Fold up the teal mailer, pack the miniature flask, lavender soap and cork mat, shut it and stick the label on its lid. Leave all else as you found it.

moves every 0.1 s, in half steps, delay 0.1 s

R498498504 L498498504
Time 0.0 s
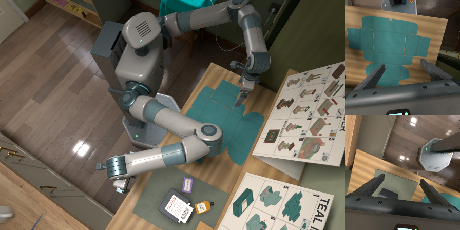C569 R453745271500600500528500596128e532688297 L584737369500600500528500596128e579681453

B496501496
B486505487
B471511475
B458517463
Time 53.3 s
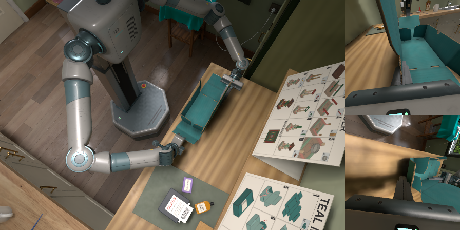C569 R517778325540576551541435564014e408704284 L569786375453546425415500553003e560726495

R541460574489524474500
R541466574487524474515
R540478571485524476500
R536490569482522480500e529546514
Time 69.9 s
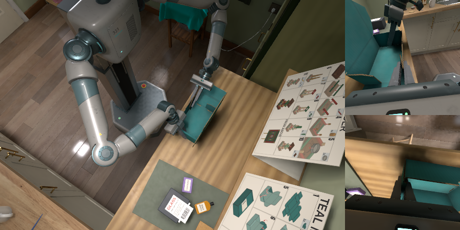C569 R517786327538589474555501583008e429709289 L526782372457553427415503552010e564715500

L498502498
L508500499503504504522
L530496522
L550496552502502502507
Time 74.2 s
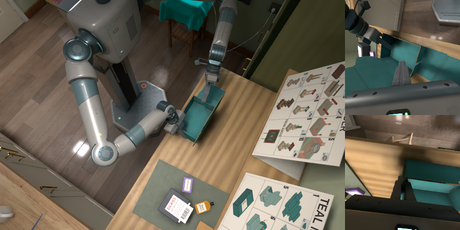C569 R518787327540588474554500584009e429710289 L541760367482580443511560580000e570691490

L446504377504526482500
L445506370504526482500
L445506370504526484500
L445506370504526484500
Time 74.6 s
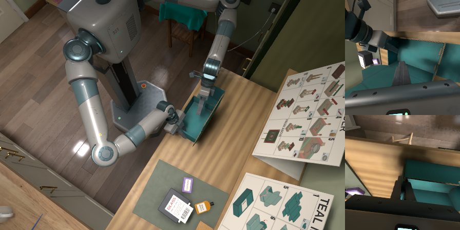C569 R518787327540588474554500584009e429710290 L533760348482583447529556578000e568689468

L445506370504526484500
L448508377504524484500
L462522411501518488500
L478538451e467522442
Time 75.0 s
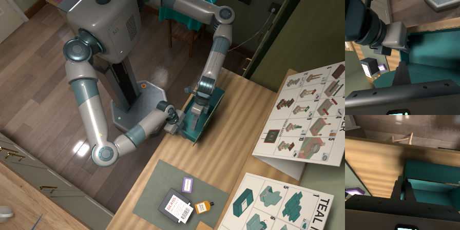C569 R518787327540588474554500584009e429710290 L524762328482586452544551574000e560689444

L492544485e485524478
L498540500
L500534502
L500530502
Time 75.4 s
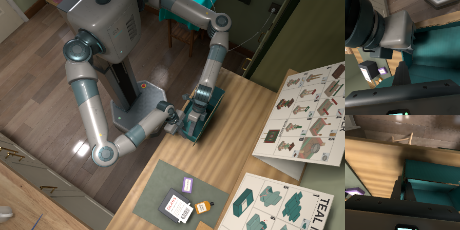C569 R518787327540588474554500584009e429710290 L522768324482586453547550573000e556692436

L500536502
L500542504
L502544504
hold
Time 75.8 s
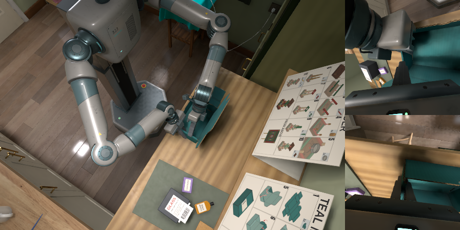C569 R518787327540588474554500584009e429710290 L522769323481585451547552572000e556694437

hold
hold
hold
hold
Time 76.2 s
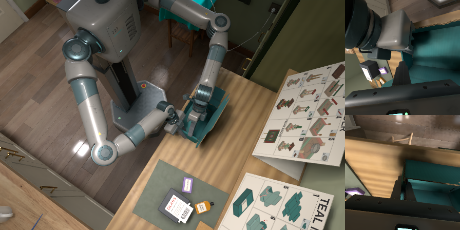C569 R518787327540588474554500584009e429710290 L522769323481585450546553571000e556694437

L502546504
L502550504
L502552504
hold
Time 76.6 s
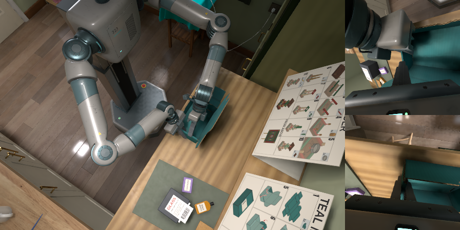C569 R518787327540588474554500584009e429710290 L522769323480584450546553571000e556695437

hold
hold
hold
L502556504
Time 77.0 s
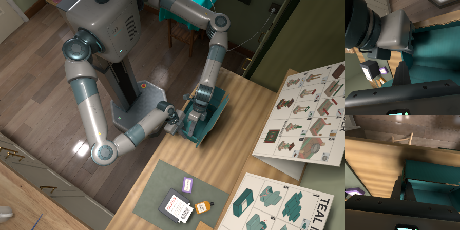C569 R518787327540588474554500584009e429710290 L522769323480584450546553571000e556695437

L502560504
L502562504
hold
hold
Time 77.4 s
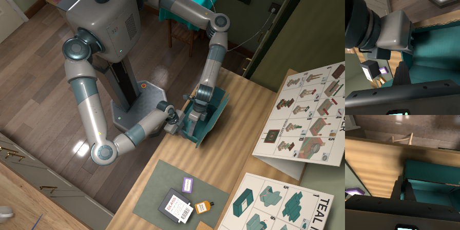C569 R518787327540588474554500584009e429710290 L522769323480584449546554571000e556695438

hold
hold
L500522504
L501486508
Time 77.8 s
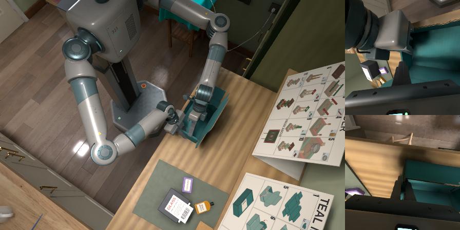C569 R518787327540588474554500584009e429710290 L522770324480584449546554571000e556696438

L505456527509498489500
L514432552508498485510
L523426589505496478507
L533452623507494473516
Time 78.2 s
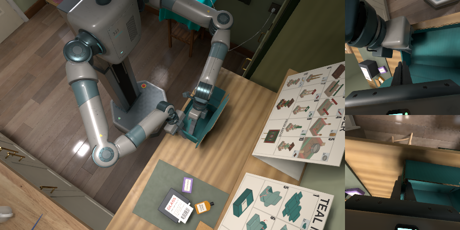C569 R518787327540588474554500584009e429710290 L524762329486587453548547574006e559687441

L542476638510492467500
L547492643515490461511e527434564
L551502643517490458500e520436555
L553508641520492454512e513446542
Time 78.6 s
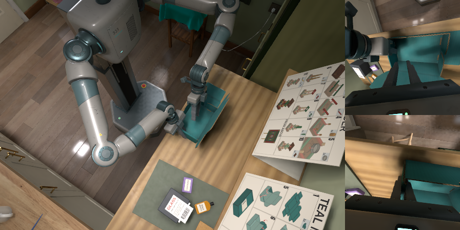C569 R517787327540588474554500584009e429710290 L531760351505591458552533579030e564676452

L554514639520492452500e507460529
L553524629522494452512
L552550603521494458500
L550582572520496466500
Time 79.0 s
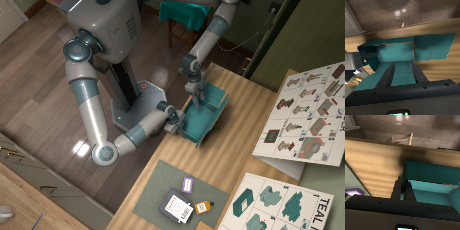C569 R517787327540588474554500584009e429710290 L540763371530590468555511583053e565671457

L549610530515496476500
L548618500510498485460
L534590488505500493460
L518552488502500498464
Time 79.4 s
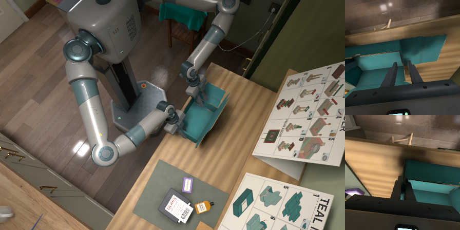C569 R517787327540588474554500584009e429710290 L547778374539588474554500584021e564678453

hold
L502510498
hold
L502512500
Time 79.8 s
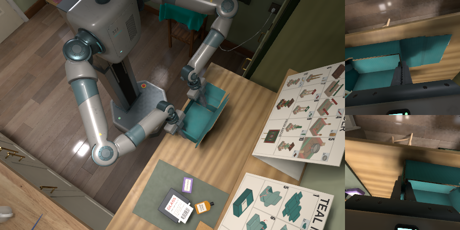C569 R517787327540588474555500584009e429710290 L548781373539588474555500584002e564682452

L502518500
L502526500
L502534500
L502542500
L502540502
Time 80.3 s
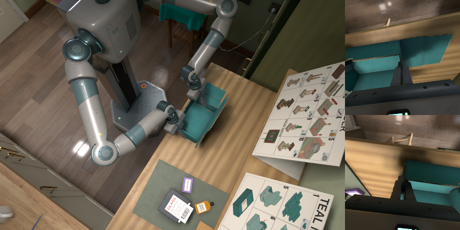C569 R517787327540588474555500584009e429710290 L548783373539588474555500584003e564684452

hold
hold
hold
hold
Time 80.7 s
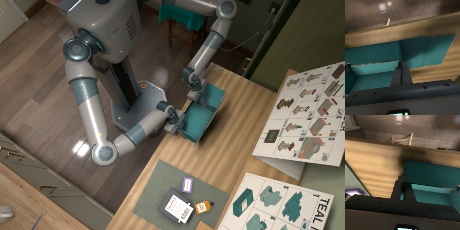C569 R517787327540588474554500584009e429710290 L549784372539588474555500584002e564685452

R500500500
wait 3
R500500502500500500510
R500500502500500500507
R500498502
R500484504
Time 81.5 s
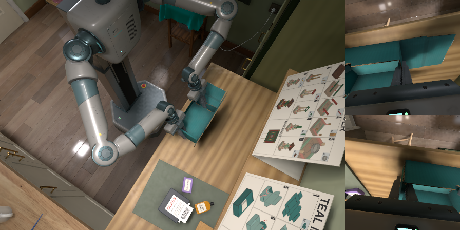C569 R517787327540588474554500584016e429710290 L549784372539588474555500584002e564685452

R501466508500500500484
R499462506
R501468506502500500500
R499474506
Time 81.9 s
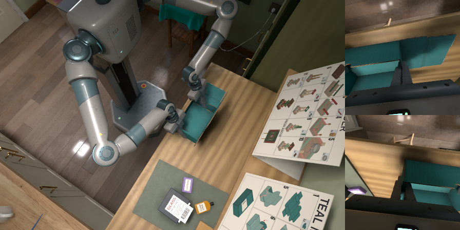C569 R517785327538588472555503583008e430709290 L548784372538588472555502583002e564685453

hold
hold
hold
hold
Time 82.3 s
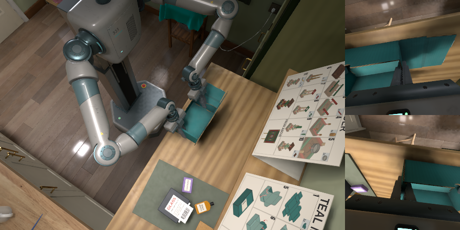C569 R516783327537588470555505583008e431708290 L548784372538588471555504583003e564685454

hold
R503498508508498497500
R503508508506498497500
R503518508504498498500
R505524511502498500500
R505528511498498502500 L499520506
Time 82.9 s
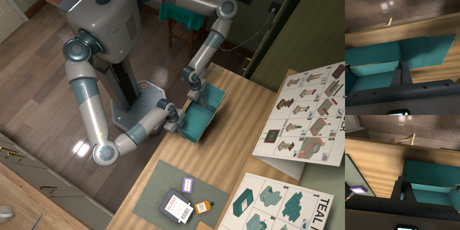C569 R516785327538588472555503584008e429709290 L548784372539588473555502584002e564685452

R505528511
R505524509493500505500
R505520509
L499520506500500500500
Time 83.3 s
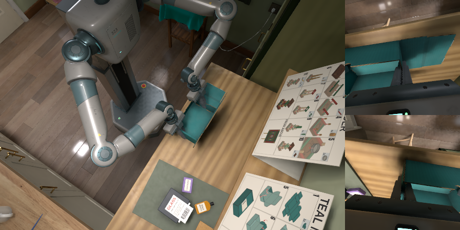C569 R516787327539588473554501584008e429710290 L548784372540588474555500584002e564685451

hold
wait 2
R505524511489502507500
R507528511487502508500
R507534511485502510500
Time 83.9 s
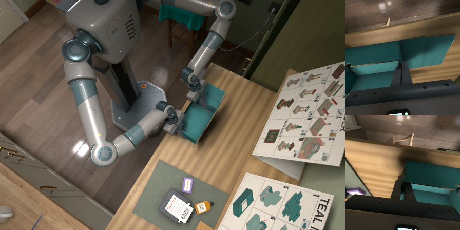C569 R516787327539588473554502584009e429710290 L548784372540588474555500584002e564685452

R507538511484502512500
hold
hold
R505532509487504510500
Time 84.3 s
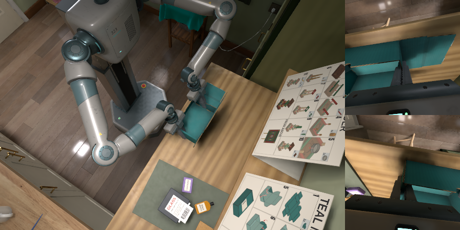C569 R516788327539588472553504585010e430710290 L548784372540588474555500584002e564685452

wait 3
R501514506498504504500
R500498502506504499510
R500494502506504499506
hold
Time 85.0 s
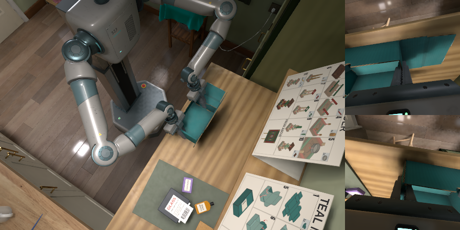C569 R517788327540588474554500584017e428711290 L548784372540588474555500584002e564685452

hold
R498490500498500500500
R498476500
R498462500
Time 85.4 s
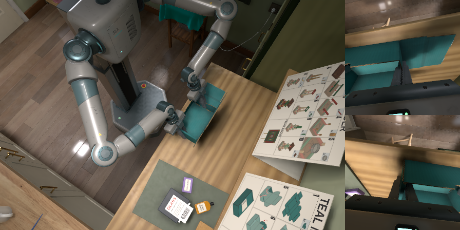C569 R517787327539588475554500584016e428710289 L548784372540588474554500584002e564685452

R500464502
hold
hold
hold
